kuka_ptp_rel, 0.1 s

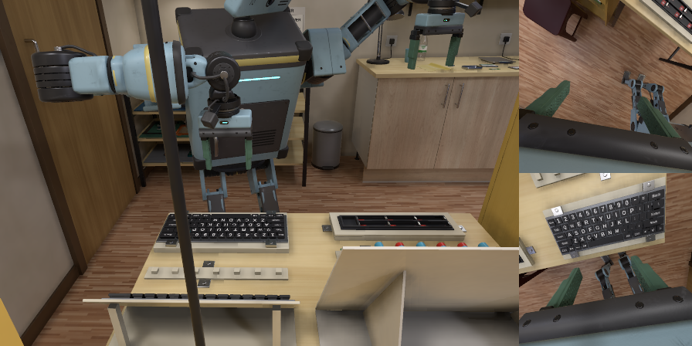R joints 130 35 -93 121 103 -89 103, 395 -115 1012, 0 0 -100, -30 -95 0, 80. L joints 51 127 -7 113 129 -96 15, 303 466 1182, 0 0 -100, 0 -100 0, 110. Torso joints 417. Base. Camera 1113 -234 1357, -86 23 -46, 27 96 -2

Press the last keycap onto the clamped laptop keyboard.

END
